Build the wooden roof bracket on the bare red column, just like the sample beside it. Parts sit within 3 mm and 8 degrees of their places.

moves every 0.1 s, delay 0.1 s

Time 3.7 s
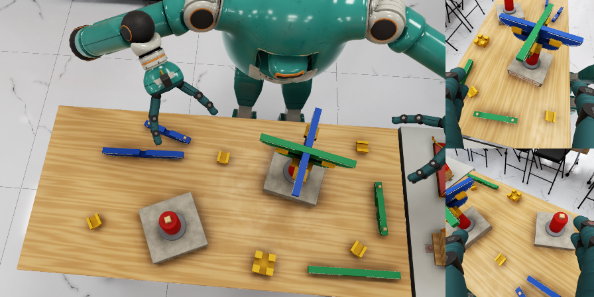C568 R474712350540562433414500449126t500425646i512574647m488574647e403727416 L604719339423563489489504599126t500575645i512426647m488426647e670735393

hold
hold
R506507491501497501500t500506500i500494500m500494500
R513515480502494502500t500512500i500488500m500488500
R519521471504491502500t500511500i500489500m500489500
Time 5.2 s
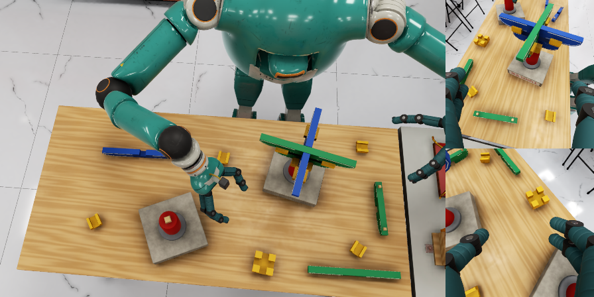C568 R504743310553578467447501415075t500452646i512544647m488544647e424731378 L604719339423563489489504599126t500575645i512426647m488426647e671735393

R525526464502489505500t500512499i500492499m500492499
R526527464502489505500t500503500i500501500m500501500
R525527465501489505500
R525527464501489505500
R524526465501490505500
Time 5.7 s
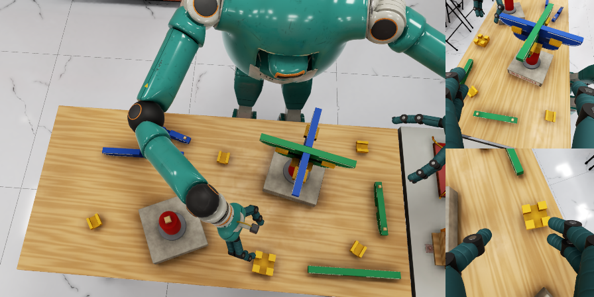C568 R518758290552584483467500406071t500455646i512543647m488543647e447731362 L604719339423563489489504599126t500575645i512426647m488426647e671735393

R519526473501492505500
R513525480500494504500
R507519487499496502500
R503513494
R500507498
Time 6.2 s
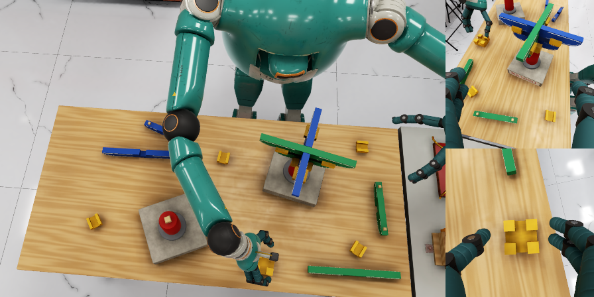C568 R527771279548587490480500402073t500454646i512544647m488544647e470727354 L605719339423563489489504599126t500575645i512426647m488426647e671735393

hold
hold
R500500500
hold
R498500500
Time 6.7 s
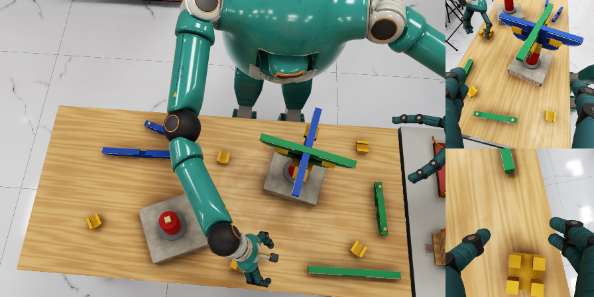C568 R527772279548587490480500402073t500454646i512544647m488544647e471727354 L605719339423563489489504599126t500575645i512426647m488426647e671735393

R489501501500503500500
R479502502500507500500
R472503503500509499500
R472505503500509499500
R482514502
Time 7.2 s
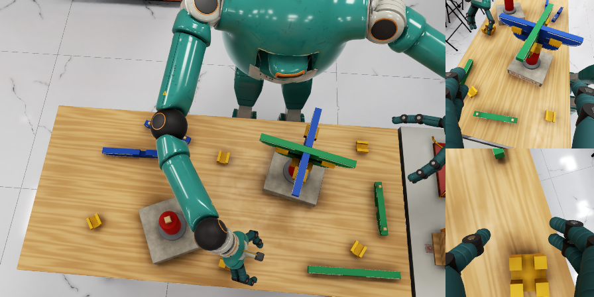C568 R517773279547587485469500405073t500454646i512544647m488544647e462730356 L604719339423563489489504599126t500575645i512426647m488426647e671735393

R494522501t500503500i500497500m500497500
R500522500
R500517500
R500511500t500502500i500498500m500498500
R501506500t500507499i500494499m500494499
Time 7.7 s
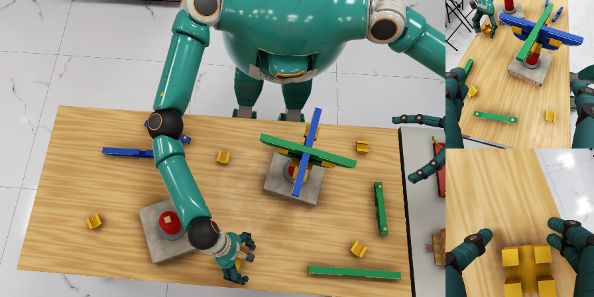C568 R514783280547587484467500406068t500457646i512542647m488542647e459735358 L605719339423563489489504599126t500575645i512426647m488426647e671735393

R501503500t500502500i500498500m500498500
Rt500507499i500494499m500494499
Rt500499500i500501500m500501500
Rt500503500i500496500m500496500
Rt500505500i500495500m500495500
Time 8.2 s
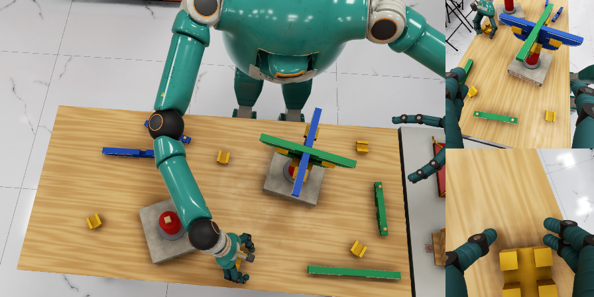C568 R514784280547587484467500406058t500462645i512537646m488538646e459736359 L604719339423563489489504599126t500575645i512426647m488426647e671735393

Rt500505500i500495500
Rt500504500i500495500m500495500
Ri500498500m500498500
Rt500507499i500495500m500495500
Rt500512498i500492499m500491499
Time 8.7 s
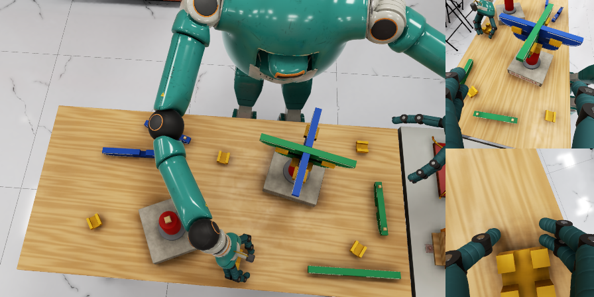C568 R514784280547587484467500406047t500468645i512532646m488532646e459736359 L604719339423563489489504599126t500575645i512426647m488426647e671735393

Rt500499500i500500501m500500501
Rt500495501i500502500m500502500
hold
Ri500502500
Rt500496500i500504500m500504500
Rt500488500i500513500m500512500
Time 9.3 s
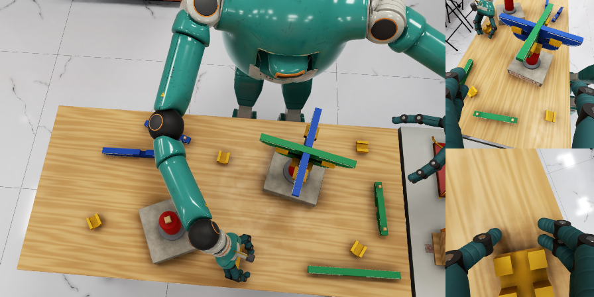C568 R514784280547587484467500406045t500468645i512530646m488530646e459736359 L604719339423563489489504599126t500575645i512426647m488426647e671735393

Rt500486500i500514500m500514500
hold
hold
hold
R500498500
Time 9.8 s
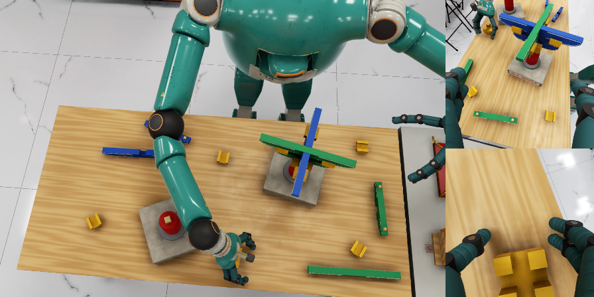C568 R514784280547587484467500406073t500454645i512544646m488544646e459736359 L604719339423563489489504599126t500575645i512426647m488426647e671735393

R500490500
R500481500
R500476500e498493498
R500477500
R500483500
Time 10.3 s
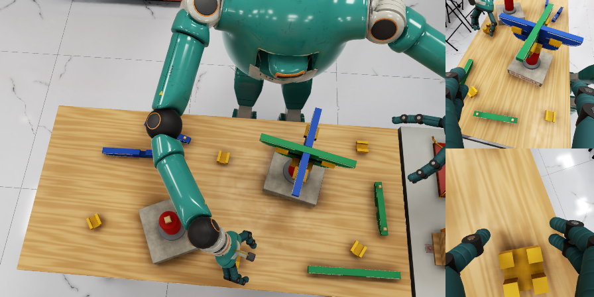C568 R514777280547587483467500406074t500454645i512545646m488545646e458733358 L604719339423563489489504599126t500575645i512426647m488426647e671735393

R500488500
R500494500
hold
hold
R493502502501497500500
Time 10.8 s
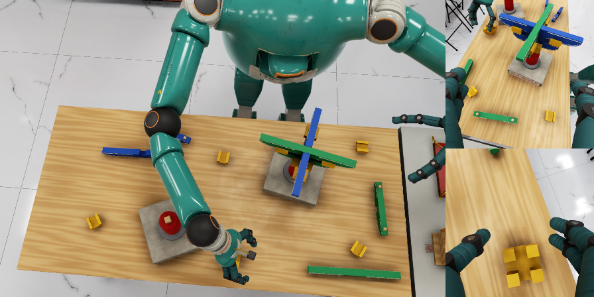C568 R514771280547587484467500406074t500454645i512545646m488545646e458731357 L604719339423563489489504599126t500575645i512426647m488426647e671735393

R485504505501493500500
R480505507500491500500
R479507507500491500500
R486515504500494500500
R496523501t500501500i500499500m500499500
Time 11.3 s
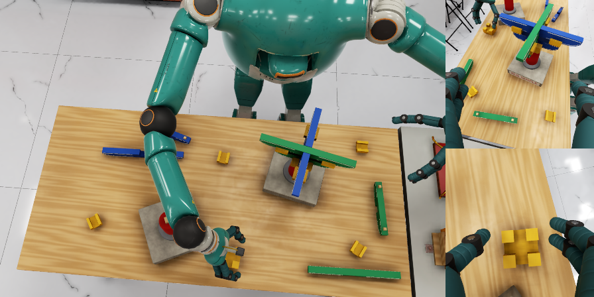C568 R506774282548587490479500402074t500454645i512545646m488545646e454731359 L604719339423563489489504599126t500575645i512426647m488426647e671735393

R501522500t500505500i500496500m500496500
R501516500t500504500
R500511500i500498500
R499507500t500508500i500494500m500494500
R500503500t500503500i500498500m500498500
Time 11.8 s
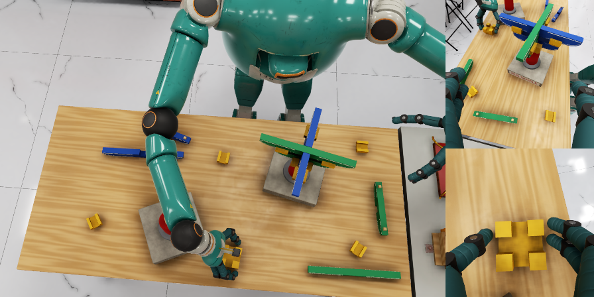C568 R505783283549587491481500402067t500458645i512542646m488541646e455735360 L604719339423563489489504599126t500575645i512426647m488426647e671735393

Rt500508500i500493500m500494500
Rt500504500i500496500m500496500
R500500500t500505500i500495500m500495500
Rt500499500i500499500m500495500
Rt500503500i500498500m500498500
Rt500509498i500494499m500495499
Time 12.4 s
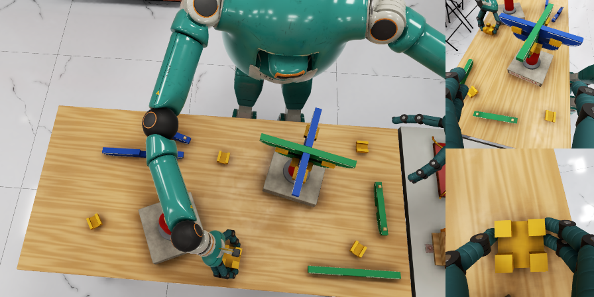C568 R505784283549587491480500402054t500464646i512536647m488535646e455736360 L604719339423563489489504599126t500575645i512426647m488426647e671735393

Rt500515497i500491499m500492499
Ri500490499m500491499
Rt500514497i500489498m500489498
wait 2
R499493500
R498484501500501500500
R495473503500504500500
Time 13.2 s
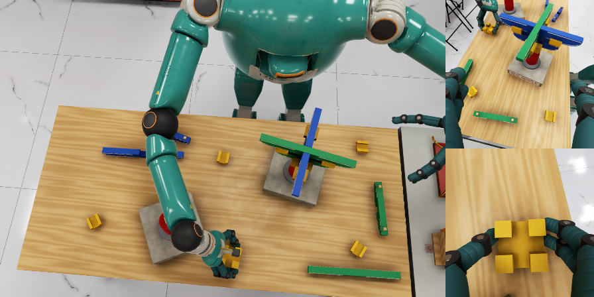C568 R505783283549587491480500402051t500467645i512535646m488535646e455735360 L604719339423563489489504599126t500575645i512426647m488426647e671735393

R490467505500507500500
R483466508500512500500
R478469511500515499500
R476470511500516499500
R476470511501517500500e474494515
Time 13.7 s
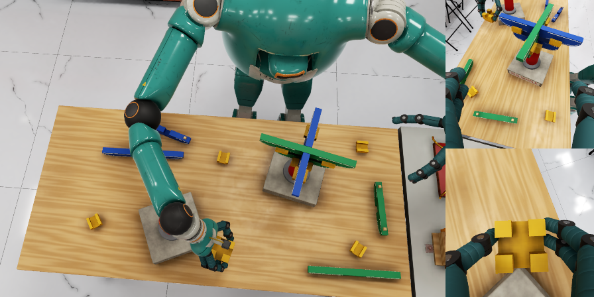C568 R498767286546587482464500407051t500467645i512535646m488535646e442731364 L605719339423563489489504599126t500575645i512426647m488426647e671735393

R476471511501517500500
R476472511500517500500
R475472511500517500500
R475474512500517500500
R476478511500516500500
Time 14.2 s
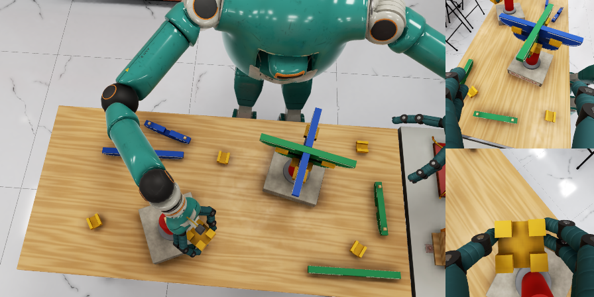C568 R484751292538587468435500424051t500467645i512535646m488535646e429726372 L604719339423563489489504599126t500575645i512426647m488426647e671735393

R477483511500516500500
R477488511500517500500
R476493511500517500500
R477497511500516500500
R479502510501515500500
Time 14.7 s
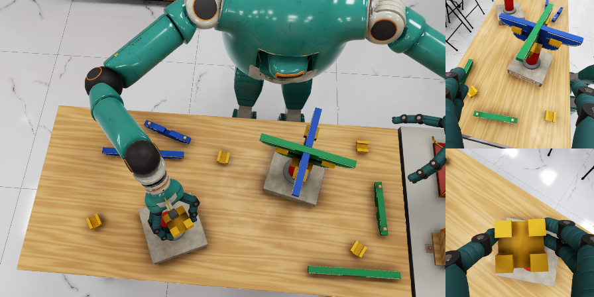C568 R470742297525587457415499448051t500467645i512535646m488535646e419721381 L605719339423563489489504599126t500575645i512426647m488426647e671735393

R485508507500511500500
R491513504500506500500
R496512502
R498507500500501500500
hold
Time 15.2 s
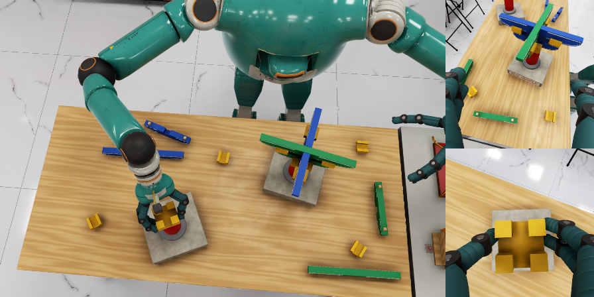C568 R463747301518587454407500463051t500467645i512535646m488535646e415721387 L604719339423563489489504599126t500575645i512426647m488426647e671735393

hold
hold
R500503500501500500500
R500506501
R500508501
R500508500
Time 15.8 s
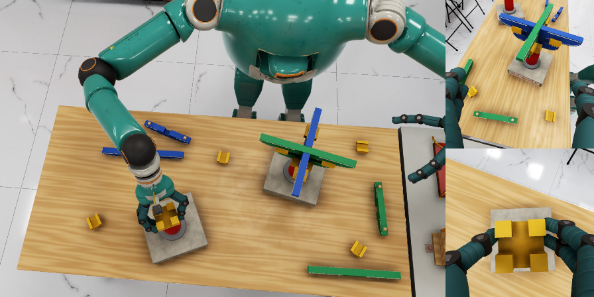C568 R463749301518587454407500464051t500467645i512535646m488535646e415722387 L604719339423563489489504599126t500575645i512426647m488426647e671735393

R500508500
R500508500
R500507500
hold
hold
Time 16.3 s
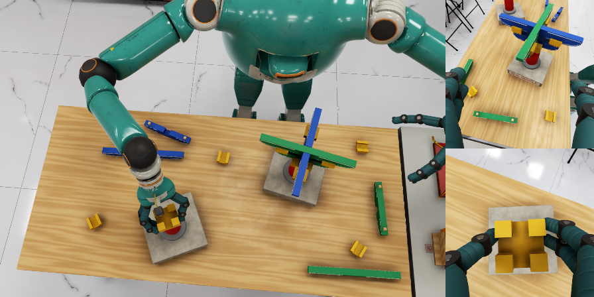C568 R463753301518587454407500464051t500467645i512535646m488535646e414724388 L604719339423563489489504599126t500575645i512426647m488426647e671735393

hold
R500500500t500507499i500494499m500495499
Rt500499500i500499500m500499500
Rt500498500i500501500m500501500
Rt500498500i500503500m500503500
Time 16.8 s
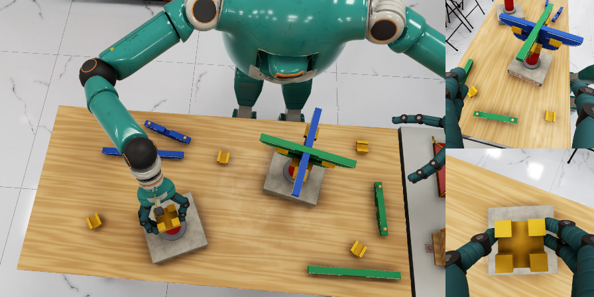C568 R463753301518587454407500464054t500465645i512536647m488536646e414724388 L604719339423563489489504599126t500575645i512426647m488426647e671735393

Rt500497500i500504500m500504500
Rt500492500i500507500m500507500
Ri500505500m500505500
hold
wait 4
R500487501
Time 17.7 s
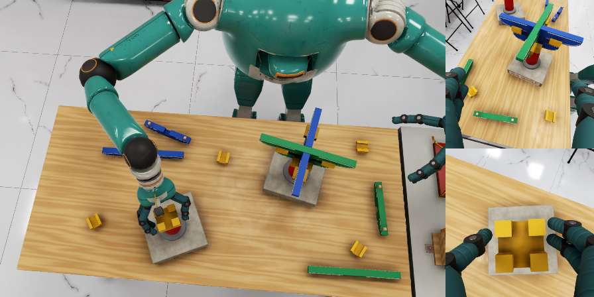C568 R463753301518587454407500464069t500456645i512542646m488542646e414724388 L604719339423563489489504599126t500575645i512426647m488426647e671735393

R500474503500499500500
R500466511500496501500
R501468521501493501500t500504500i500496500m500496500
R501483534501489500500t500512500i500488500m500488500e487491521
R501501544500485500500t500512500i500488500m500488500e482496533
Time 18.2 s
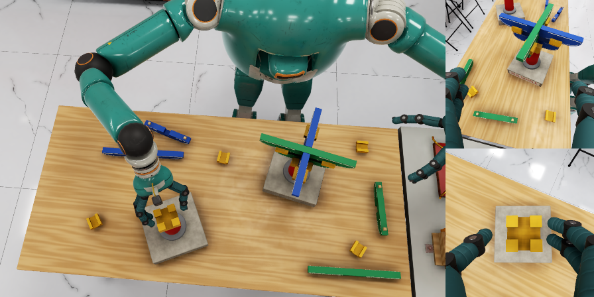C568 R463740306519588456409499459067t500457645i512542646m488542646e413718389 L605719339423563489489504599126t500575645i512426647m488426647e671735393

R500514547500485501500t500512500i500488500m500488500
R500519546501485501500t500503500i500498500m500498500
R501520544501485500500t500507498i500495499m500495499
R501522543500485500500t500502500i500499500m500499500
R501521541500486501500t500506499i500495499m500495499e492490538
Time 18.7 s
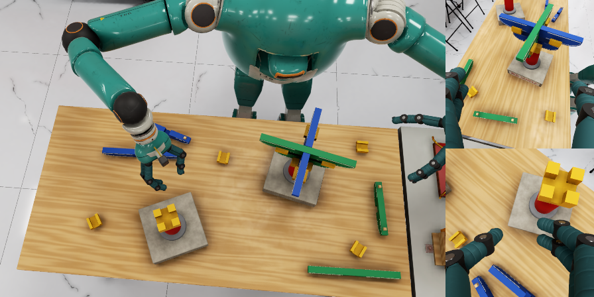C568 R463747331529588463424498435041t500471645i512529646m488529646e403714411 L605719339423563489489504599126t500575645i512426647m488426647e671735393

R501520540501487501500t500500501i500498501m500498501e494506533
R500522540501487501500t500503500i500497500m500497500e496520531
R500524543501486501500t500498501i500500501m500500501e497530534
R501522544500486501500
R501524544501486501500i500501500m500501500
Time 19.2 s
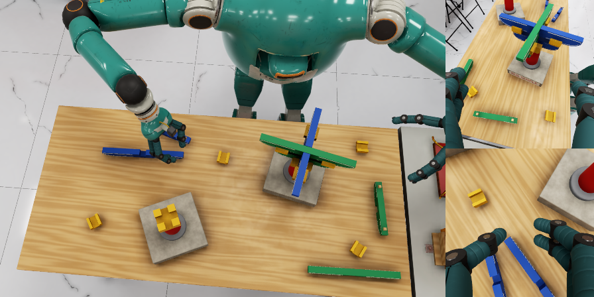C568 R464758354536589471444496418033t500475645i512525647m488525646e399719431 L605719339423563489489504599126t500575645i512426647m488426647e671735393

R501524537501488501500
R501524528500491500500
R500520518500494500500
R500515509501497500500
R501509504501498500500
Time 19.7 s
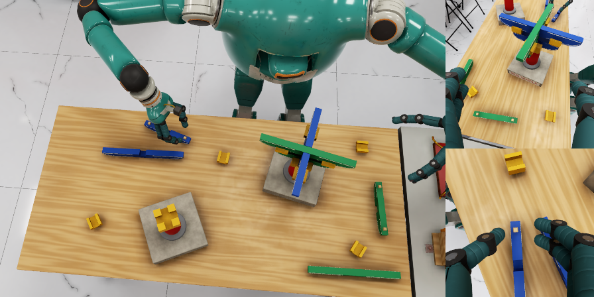C568 R464771372541589478461496408036t500473646i512526647m488526646e402732447 L604719339423563489489504599126t500575645i512426647m488426647e671735393

R500503501
hold
hold
R499512500500500501500
R499523501500500502500t500503500i500497500m500497500
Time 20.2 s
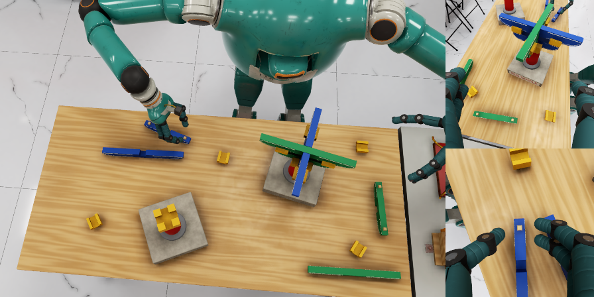C568 R464773373541589480462496407036t500473646i512526647m488526646e402733448 L604719339423563489489504599126t500575645i512426647m488426647e671735393

R499525501t500506498i500496499m500496499
R499521500t500504500i500497500m500497500
R500517500t500503500i500498500m500498500
R500512500t500509497i500493498m500493498
R500506500t500502500i500499500m500499500
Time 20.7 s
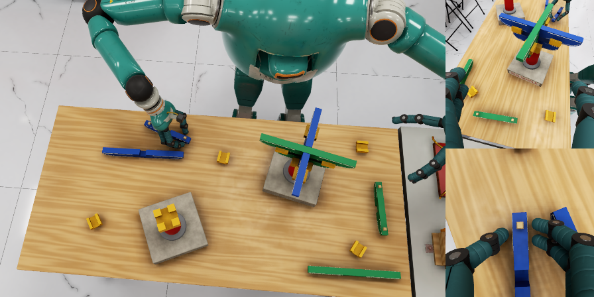C568 R464785373540589480462496407027t500478645i512522646m488522646e403737449 L604719339423563489489504599126t500575645i512426647m488426647e671735393

R500502500t500508498i500494499m500494499
Rt500496502i500501501m500501501
Rt500500501i500498501m500499501
Rt500502501i500497501m500498501
Rm500497501
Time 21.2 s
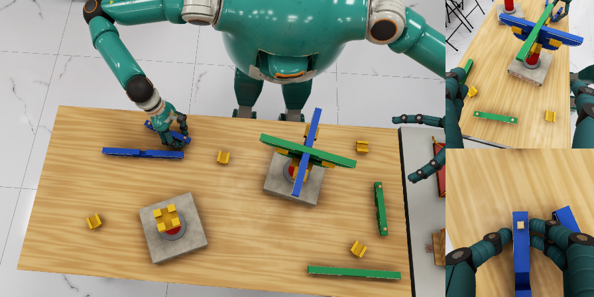C568 R464786373540589480462496407020t500482645i512519646m488518646e403737449 L604719339423563489489504599126t500575645i512426647m488426647e671735393

Rt500504500i500495500m500496500
Rt500499500i500499500m500496500
Rm500498500
Rt500508497i500493497m500495498
Rt500517493i500487495m500489496
Rt500522490i500483493m500485494
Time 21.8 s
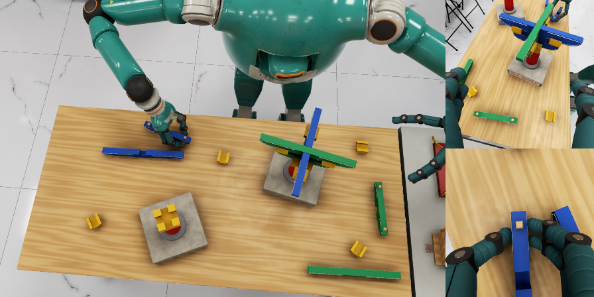C568 R464786373540589479462495407015t500484645i512516647m488516646e403737449 L605719339423563489489504599126t500575645i512426647m488426647e671735393

Rm500485494
Rt500519491
hold
hold
R500492499500501500500 Lt500492500i500509500m500509500
R500482497 Lt500488500i500512500m500512500
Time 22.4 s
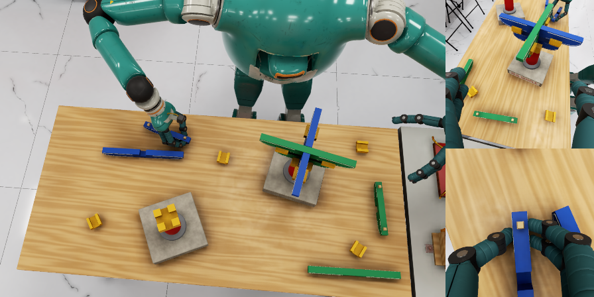C568 R464785373540590480462496408012t500486645i512515646m488516646e403737449 L604719339423563489489504599126t500575646i512426647m488426647e671735393

R500472489500503500500t500513494i500487495m500489496 Lt500489500i500511500m500511500
R501466480500506500500i500488496 Lt500491500i500511500m500511500
R501464469500509500500t500515493i500486495m500488495 Lt500493500i500511500m500511500
R501465460500512500500t500517492i500485494m500486495 Lt500494500i500511500m500511500
R501466456500513500500t500519491i500483493m500485494 Lt500494500i500511500m500511500
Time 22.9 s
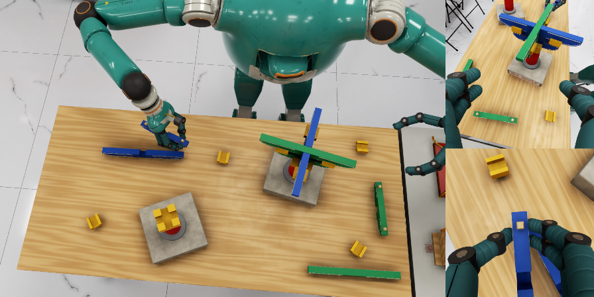C568 R464769362537590475452495412013t500486645i512515646m488516646e401730439 L604719339423563489489504599095t500558646i512446647m488446647e671735393

R501467456499513500500 Lt500494500i500511500m500511500
R501469457499513500500t500514494i500488495m500489496 Lt500493500i500511500m500511500
R501469459499513500500t500513495i500488496e507489460 Lt500492500i500511500m500511500
R501468458499513500500e511502456 Lt500491500i500512500m500512500
R502468456499513500500m500490496 Lt500491500i500505500m500505500
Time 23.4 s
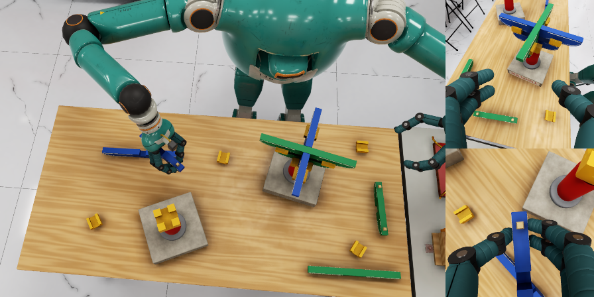C568 R464751338529590467432495427013t500485645i512515646m488515646e401717417 L605718339423563489489504599069t500548646i512462647m488462647e671735393

R502471454499513500500 Lt500491500i500505500m500505500
R502473452499514500500 Lt500490500
R502481449500515501500t500515493m500489496 Lt500498499i500504499m500504499
R502489447499516501500t500517492i500486494m500487495 Lt500489498i500511498m500511498
R503496448499516501500t500519491i500484494m500486494 Lt500495500i500501500m500501500
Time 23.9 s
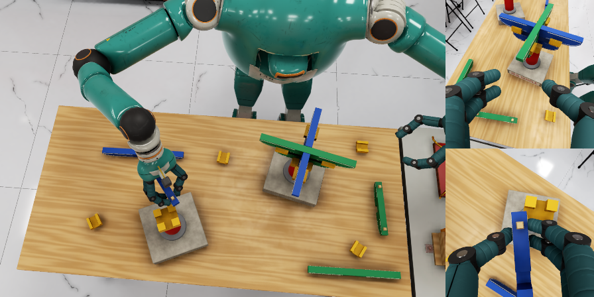C568 R465739312519590460415495448013t500486645i512515646m488516646e412718391 L604719339423563489489504599050t500537646i512469646m488469646e671735393

R502501451499515501500m500485494 Lt500489498i500506499m500506499
R501507463499511501500 Lt500500501i500495501m500495501
R500513478499506500500
R500512490499503500500i500485494m500486495 Lt500504501
R499508497t500513494i500489496m500490496 Li500498500m500498500
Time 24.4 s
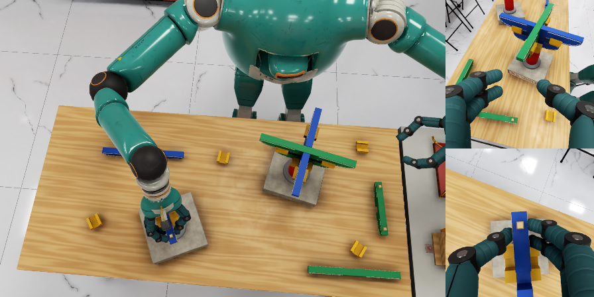C568 R466742292510590457406494466012t500486645i512515646m488515646e424719375 L605719339423563489489504599043t500531646i512470647m488470647e671735393

R500504500499500500500
hold
hold
R500502500501500499500
R501505500502500499500
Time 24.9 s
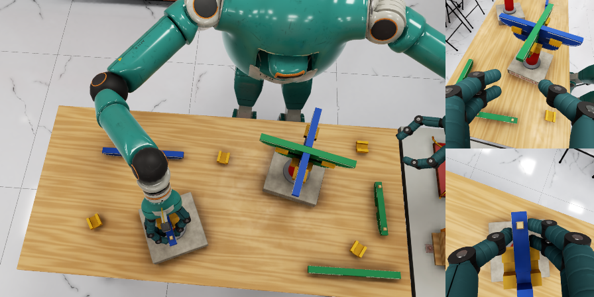C568 R466743292510590457406494467013t500486645i512515646m488515646e424720375 L604719339423563489489504599046t500532646i512469647m488469647e671735393

R501505500
R500504500
R500504500
R500504500
hold
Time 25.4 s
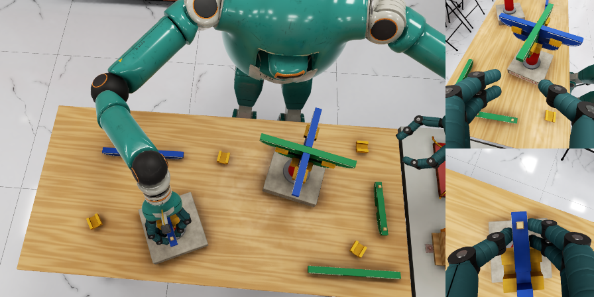C568 R466746291510590458406495467013t500486645i512515646m488515646e424721375 L604719339423563489489504599046t500532646i512469647m488469647e671735393

hold
hold
R500502500
R500505500
R500506500
R500505500
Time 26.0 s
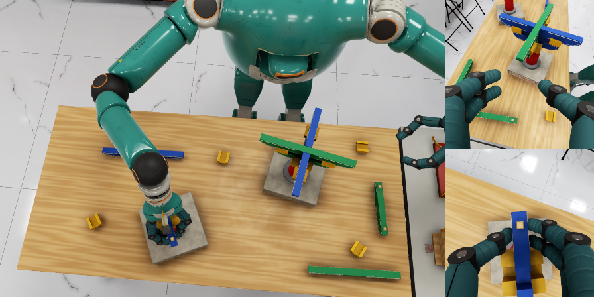C568 R466748291510590458406495467013t500486645i512515646m488515646e424722376 L604719339423563489489504599046t500532646i512469647m488469647e671735393

R500504500
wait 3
Rt500507497i500494498m500495498
Rt500501500i500499500m500499500
Rt500499500i500502500m500501500
Rt500498500i500503500m500503500
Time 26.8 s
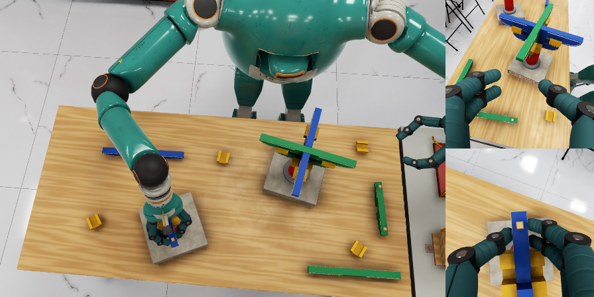C568 R466749291510590458406495467014t500485645i512516647m488516646e424723376 L604719339423563489489504599046t500532646i512469647m488469647e671735393

Rt500497500i500504500m500504500
Rt500493500i500506500m500507500
Rt500493500m500505500
hold
hold
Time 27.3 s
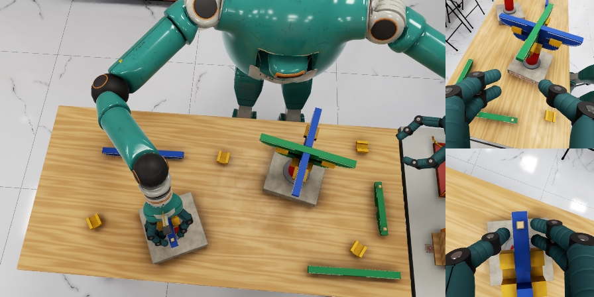C568 R466749291510590458406495467027t500478645i512522647m488523646e424723376 L604719339423563489489504599046t500532646i512469647m488469647e671735393

hold
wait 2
R500487501 L501505500500495499500t500499500i500501500m500501500
R499474503 L501512499500490498500t500491498i500507499m500507499
R493467512499496499500 L502517499500486497500t500496500i500503500m500503500
R487470523499490498500 L502520498501483496500t500492498i500506499m500506499
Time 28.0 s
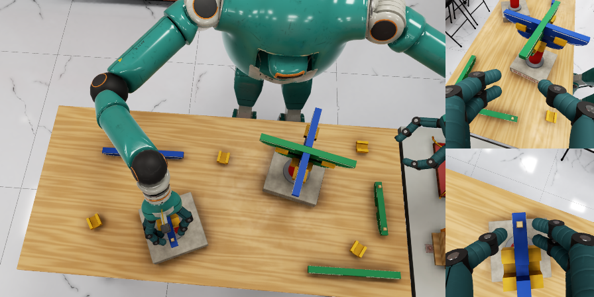C568 R466743292510590458406495467030t500476645i512523647m488523646e424720375 L605721339425565484482504598042t500530645i512471646m488471646e671737396

R481480533498486498500 L502520498501482496500t500482494i500514496m500514496
R477494540498484497500e470501541 L502520498502482496500t500496499i500504499m500504499
R476500542498483497500 L502521498502481496500t500506502i500497501m500497501
R476501542498483497500 L501521498502481496500t500511504
R476502542498483497500 L502521498502482496500
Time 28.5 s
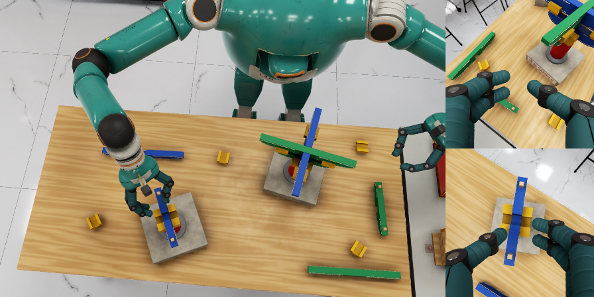C568 R456735310525588459417497444031t500476645i512523647m488523646e410717393 L606733337440570462450504587024t500520643i512479645m488479645e674740406

R475504542498483496500e482495550 L502522497503482496500i500498501m500498501
R476504541499483496500e487501545 L501521497503482497500
R476505541499482497500e491509540 L501521497503482497500
R476506541499482497500e495519532 L502522497503482497500
R477505541500483496500 L502521497504481497500
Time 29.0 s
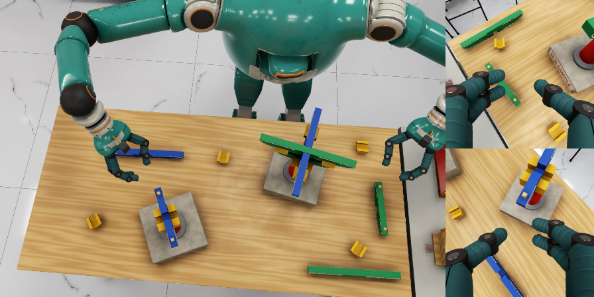C568 R443736333543584467440499420031t500476645i512523647m488523646e401716419 L608745335460576449424503565035t500527646i512474647m488474647e675740410

R480505535500486497500 L501521497504481497500
R484505526500489498500 L501521497504482498500
R491503514501494499500 L502522496504482498500
R497501505 L502522496505481498500
L502521496505481499500e492507483
